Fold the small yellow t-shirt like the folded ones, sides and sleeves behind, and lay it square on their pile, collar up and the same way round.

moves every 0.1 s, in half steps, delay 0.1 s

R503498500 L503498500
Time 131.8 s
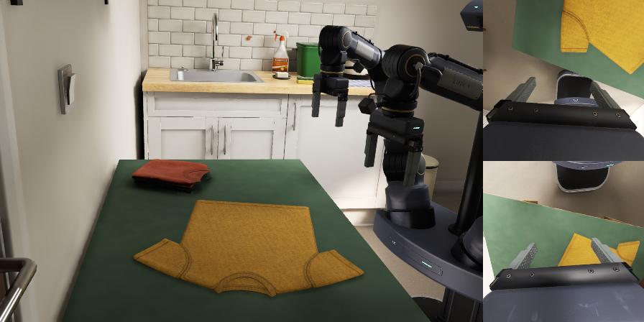C519 R566576576500600500542500409110e619539629 L582581478500600500458500591110e655545494

B504502497
B513507488
B526514475
B539520464
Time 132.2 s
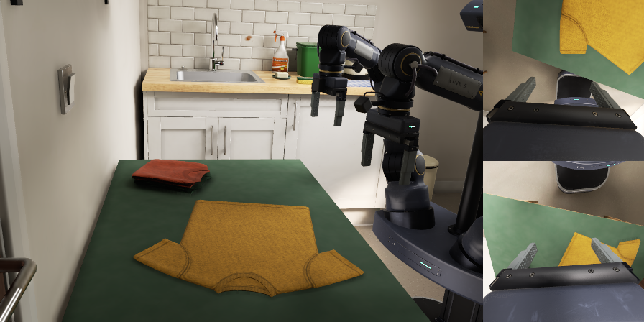C519 R565575576500600500540500408110e619539628 L578580477500600500460500592110e653545492

L498502497 B548524456
B553525451
R501500502 B555526449
B554526450
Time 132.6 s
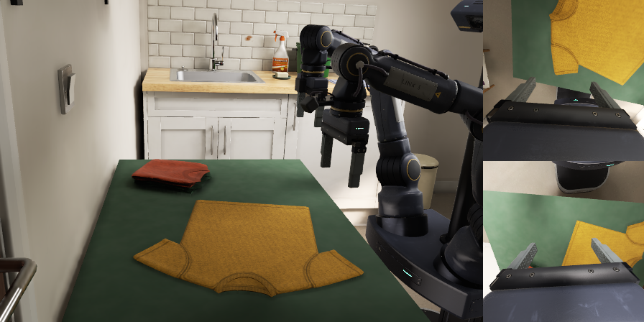C519 R551576573500600500528500404110e612539618 L551581474500600500473500596110e630545480

B547523456
B540520463
L504498502 B527514474
B514507487
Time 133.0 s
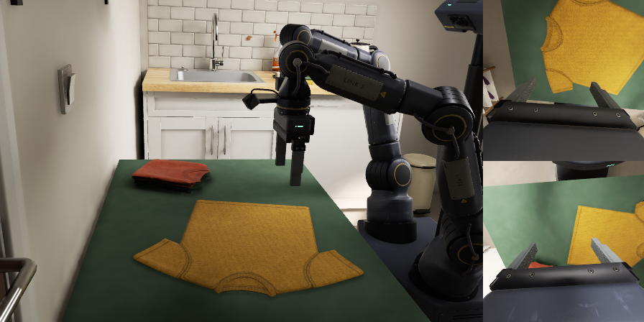C519 R537576572500600500515500401110e603539609 L525581473500600500485500599110e600545469

hold
hold
hold
hold
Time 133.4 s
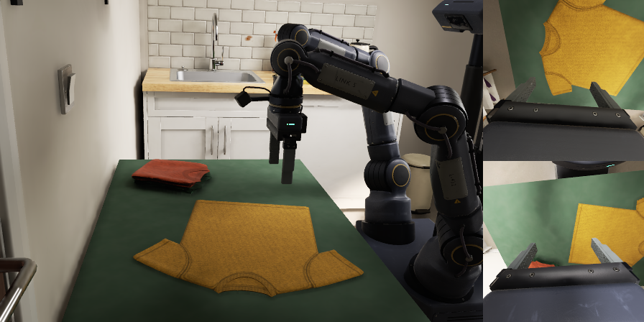C519 R537576573500600500515500401110e603539609 L525580474500600500486500599110e599545468

hold
hold
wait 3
R503500500e501492502 L503500500e502492499
Re501484502 Le503484498
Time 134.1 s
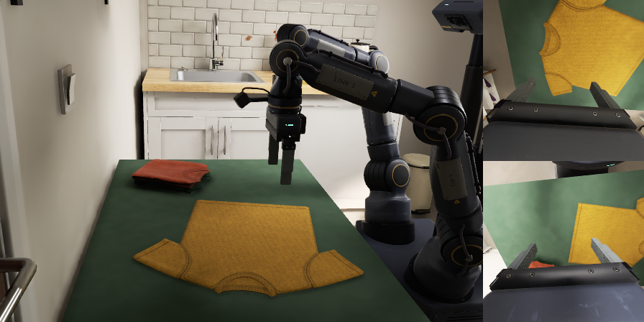C519 R537576572500600500514500401110e603539608 L524581474500600500486500599110e599545468

Re504480502 Le504478495
Re502476503 L502500499e504476495
R502500499e502472503 Le504470495
Re504468502 Le507466495
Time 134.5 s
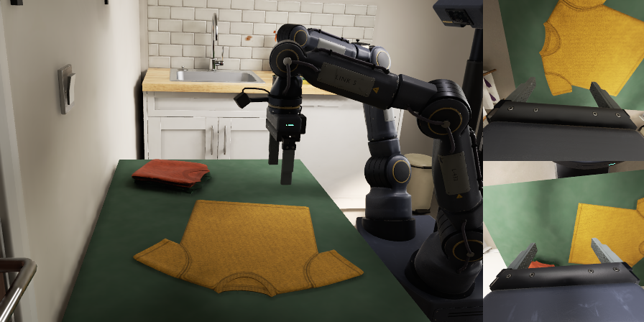C519 R537576572500600500514500401110e603536609 L524581474500600500486500599110e600541468

Re504464502 Le505464494
Re505462504 Le505460494
Re502460503 Le504458495
Re502458503 Le502458496
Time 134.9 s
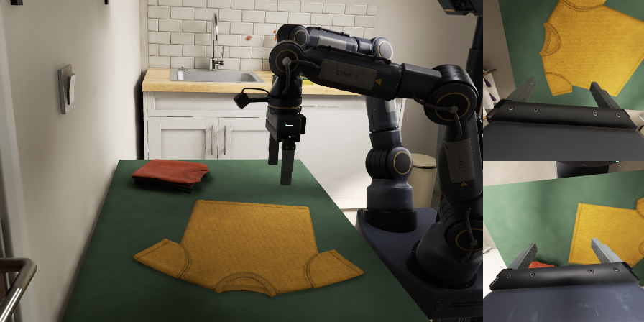C519 R537576572500600500515500401110e605528610 L524581474500600500486500599110e601533466

Re501458502 Le502458496
Re501458502 Le499458496
Re498458501 Le499460496
Re497458500 Le498460497
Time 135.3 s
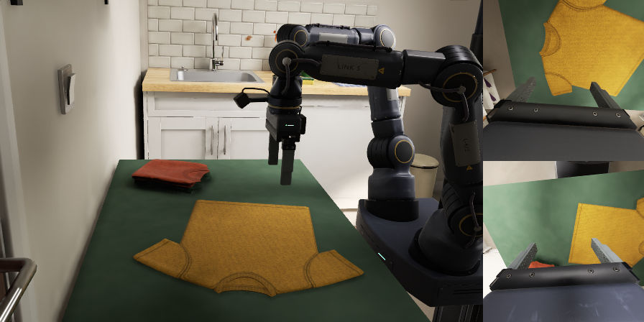C519 R537576572500600500515500401110e605520610 L524581474500600500486500599110e602524466

Re497458500 Le498460497
Re496458501 Le496460498
Re494458499 Le493460497
Re493456497 Le493460497
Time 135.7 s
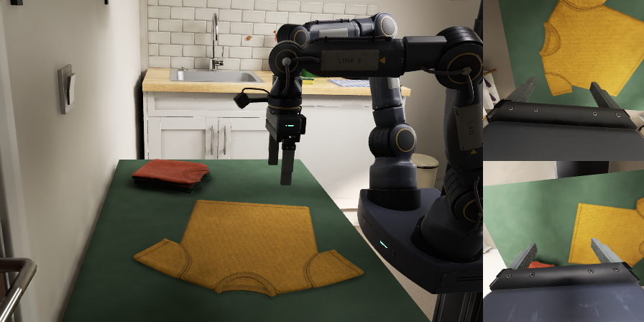C519 R537576572500600500514500401110e605511610 L524581474500600500486500599110e602516465

Re492458499 Le493460497
Re492462499 Le492464499
Re492468499 Le493470500
Re493476497 Le494478499
